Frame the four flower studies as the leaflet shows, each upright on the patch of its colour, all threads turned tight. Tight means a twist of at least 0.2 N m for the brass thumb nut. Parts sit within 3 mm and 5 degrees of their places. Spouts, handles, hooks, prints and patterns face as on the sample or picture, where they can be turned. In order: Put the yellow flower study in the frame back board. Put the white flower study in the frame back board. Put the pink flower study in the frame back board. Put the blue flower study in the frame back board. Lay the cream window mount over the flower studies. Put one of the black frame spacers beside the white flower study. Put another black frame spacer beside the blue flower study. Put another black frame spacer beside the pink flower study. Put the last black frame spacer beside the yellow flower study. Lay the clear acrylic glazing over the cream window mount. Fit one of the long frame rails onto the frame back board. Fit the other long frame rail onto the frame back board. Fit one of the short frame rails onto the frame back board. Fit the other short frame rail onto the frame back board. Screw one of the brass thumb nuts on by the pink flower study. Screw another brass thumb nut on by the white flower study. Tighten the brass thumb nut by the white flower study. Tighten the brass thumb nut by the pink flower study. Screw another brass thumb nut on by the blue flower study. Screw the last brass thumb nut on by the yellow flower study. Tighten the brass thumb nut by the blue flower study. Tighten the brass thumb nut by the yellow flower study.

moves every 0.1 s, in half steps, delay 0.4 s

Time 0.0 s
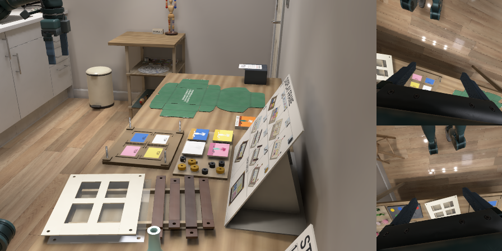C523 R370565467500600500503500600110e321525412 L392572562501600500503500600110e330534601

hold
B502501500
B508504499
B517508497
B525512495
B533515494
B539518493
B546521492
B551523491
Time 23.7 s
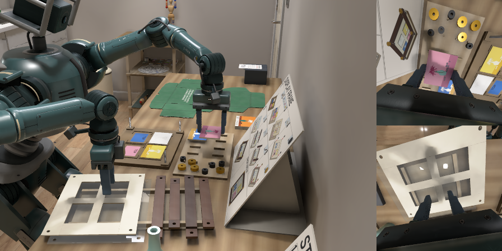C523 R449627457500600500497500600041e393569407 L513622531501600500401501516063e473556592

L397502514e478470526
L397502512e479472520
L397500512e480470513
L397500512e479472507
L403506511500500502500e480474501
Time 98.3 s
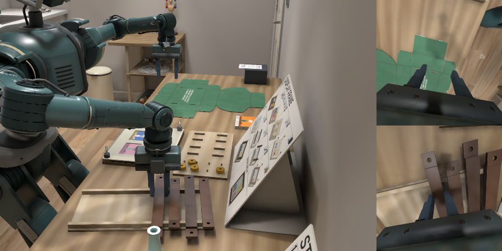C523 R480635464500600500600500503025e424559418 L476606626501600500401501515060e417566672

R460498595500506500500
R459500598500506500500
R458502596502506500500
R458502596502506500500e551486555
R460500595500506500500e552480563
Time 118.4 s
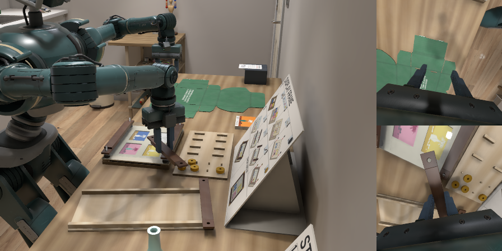C523 R480621501500600499585500552025e442552435 L476606626501600500401501515060e417566672

R479500598500466500500
R477500599500466500500
R479500598500466500500e522502588
R479500600502464500500e516504591
R479500598502464500500e510506592
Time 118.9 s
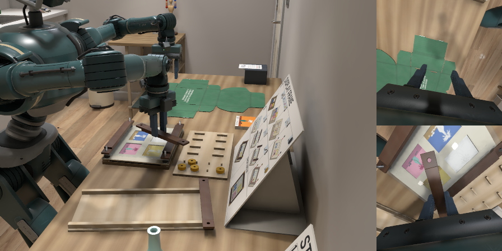C523 R474621531500600499561500579025e455552460 L476606626501600500401501515060e417566672

R477500599500466500500
R479502596500468500500
R481510588502470500500
R487522559502480500500
R494530527502490500500
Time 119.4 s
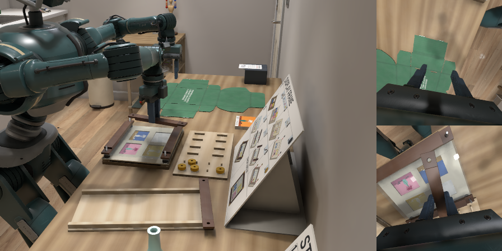C523 R468621555500600499534501594025e459553479 L476606626501600500401501515060e417566672

R499520506
R500506500
hold
hold
R500502500
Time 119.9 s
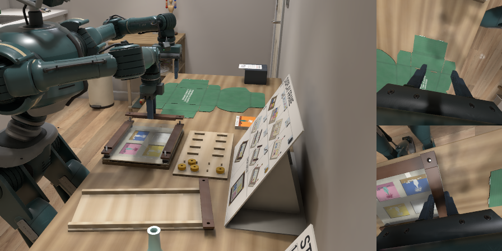C523 R465626571500600500516500599025e458558498 L476606626501600500401501515060e417566672

R500506500
R500508500
R500510500
R500510500
R500510500
R500508500
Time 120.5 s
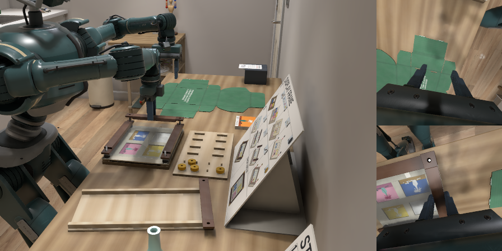C523 R465627571500600500516500599025e458559498 L476606626501600500401501515060e417566672

R500508500
R500510500
R500510500
R500510500
R500510500
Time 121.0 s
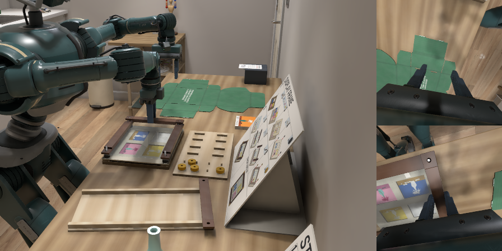C523 R465630571500600500516500599025e458560498 L476606626501600500401501515060e417566672

R500506500
R500500500
hold
hold
hold
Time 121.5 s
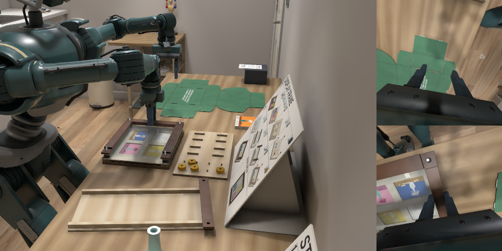C523 R465632571500600500516500599025e458561498 L476606626501600500401501515060e417566672

hold
hold
R500500500500500500510
R500500500500500500504
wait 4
R500480500
R501458496
R510448474500508500500
R520452448500518500500
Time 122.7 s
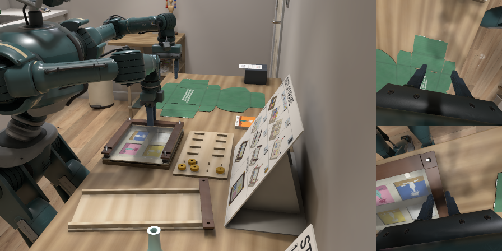C523 R465632571500600500516500599029e458561498 L476606626501600500401501515060e417566672

R531470424498528500500
R537490411498532500500
R538500407500532500500
R538502405500534500500
R538500405500534500500
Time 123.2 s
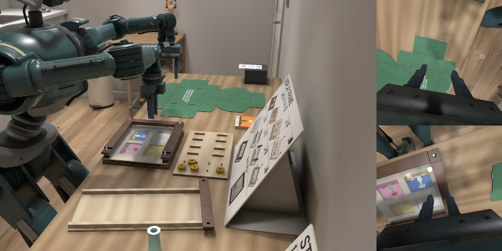C523 R468621564500600500525500597029e459555488 L476606626501600500401501515060e417566672

R538500405500532500500
R538500405498532500500
R538500403498534500500
R538500405500534500500
R536500405500534500500e472494438
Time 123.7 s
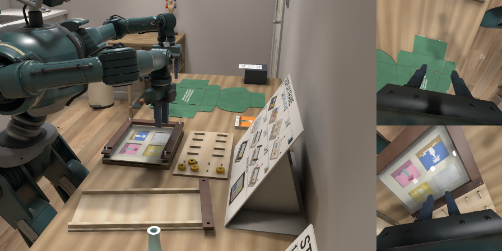C523 R477621541500600500551500586029e458554469 L476606626501600500401501515060e417566672

R536500405498534500500
R538500407498532500500
R538500407500532500500
R538500405500534500500
R538500405500534500500
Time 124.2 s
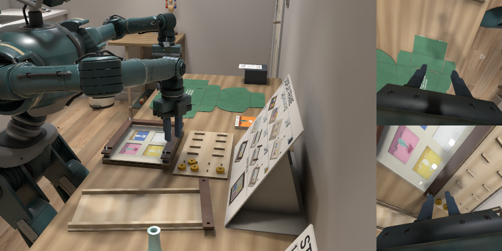C523 R487621514500600500576500565029e451553449 L476606626501600500401501515060e417566672

R538500405498532500500
R538500405498532500500
R536500407500534500500
R536502407500534498500
R535504412498530498500e493500491
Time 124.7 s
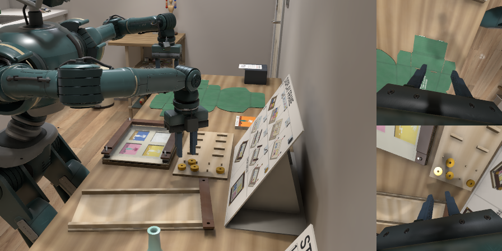C523 R498621489500600501592500538029e444555437 L476606626501600500401501515060e417566672

R525516439498520500500
R514526472500510500500
R504522489
hold
hold
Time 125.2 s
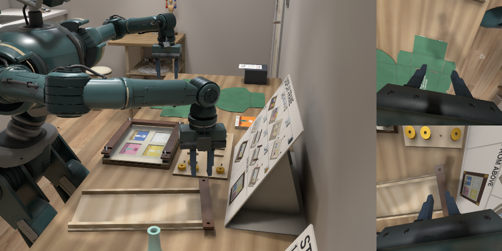C523 R508621461500600500600500506029e440557432 L476606626501600500401501515060e417566672

hold
hold
R500518500
R500536500
R500542502500502500500
R500538502
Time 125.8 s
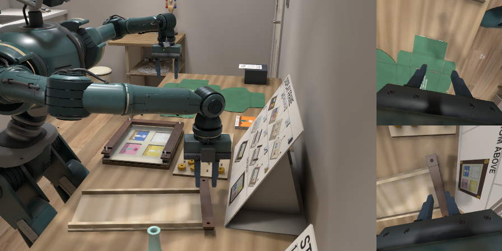C523 R509625459500600500600500504029e441558432 L476606626501600500401501515060e417566672

R500530500
R498522498
R500512500
hold
hold
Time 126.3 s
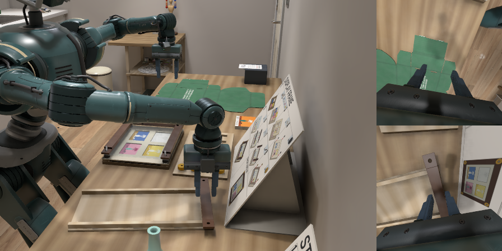C523 R509633459500600500600500503029e441562432 L476606626501600500401501515060e417566672

hold
R500498500500500500484
hold
R500500500
hold
hold
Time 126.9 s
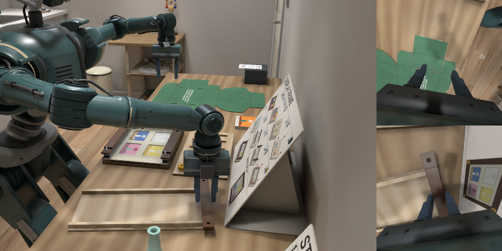C523 R509636459500600500600500503029e442563432 L476606626501600500401501515060e417566672

hold
R500476500
R498452502500498500500
R488430512500490498500
R474426526500480500500
R453452548500466500500
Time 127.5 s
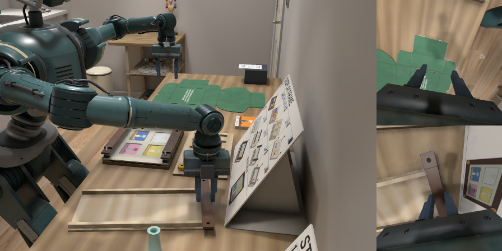C523 R509634459500600500600500503025e441563432 L476606626501600500401501515060e417566672

R434484567500452500500
R425500576500446502500e486484490
R423502577500444502500e496488499
R423500579500444502500e498496498
R425500576500444502500e505496505
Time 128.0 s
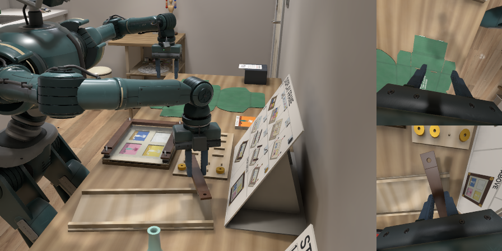C523 R501621467501600500597499523025e438556429 L476606626501600500401501515060e417566672

R425502576500444502500e510492511
R423502579502444500500
R425500576502444500500
R425500576500444502500
R425502576500446502500
